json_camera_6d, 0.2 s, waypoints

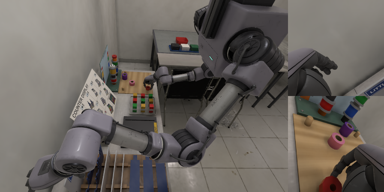R 35 -74 1220, -8 73 67, -75 -49 45, 22, tips 14 20 124, 23 70 125, 5 44 69, -11 41 61, -27 38 56. L -251 238 435, -7 72 69, 100 4 6, 96, tips 15 12 123, 26 -105 124, 5 -106 125, -16 -106 122, -40 -102 103. Base. Camera 1633, 7 -73 -68
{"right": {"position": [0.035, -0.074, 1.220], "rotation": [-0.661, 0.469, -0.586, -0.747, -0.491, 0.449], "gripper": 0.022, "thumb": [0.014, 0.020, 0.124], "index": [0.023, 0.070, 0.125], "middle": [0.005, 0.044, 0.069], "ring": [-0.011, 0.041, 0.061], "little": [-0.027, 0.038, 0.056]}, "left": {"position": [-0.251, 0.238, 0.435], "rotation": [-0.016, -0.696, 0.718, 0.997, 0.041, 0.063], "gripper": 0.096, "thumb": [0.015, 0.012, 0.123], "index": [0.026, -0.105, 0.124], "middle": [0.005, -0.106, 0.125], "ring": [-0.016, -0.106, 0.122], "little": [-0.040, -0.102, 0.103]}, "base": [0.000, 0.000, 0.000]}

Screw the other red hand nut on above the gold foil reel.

{"right": {"position": [-0.030, -0.135, 1.186], "rotation": [-0.602, 0.511, -0.614, -0.796, -0.452, 0.404], "gripper": 0.007, "thumb": [0.016, 0.032, 0.122], "index": [0.022, 0.058, 0.122], "middle": [0.005, 0.044, 0.065], "ring": [-0.011, 0.042, 0.057], "little": [-0.027, 0.038, 0.053]}, "left": {"position": [-0.251, 0.239, 0.435], "rotation": [-0.017, -0.696, 0.718, 0.997, 0.041, 0.063], "gripper": 0.096, "thumb": [0.015, 0.012, 0.123], "index": [0.026, -0.105, 0.124], "middle": [0.005, -0.106, 0.125], "ring": [-0.016, -0.106, 0.122], "little": [-0.040, -0.102, 0.103]}, "base": [0.000, 0.000, 0.001]}
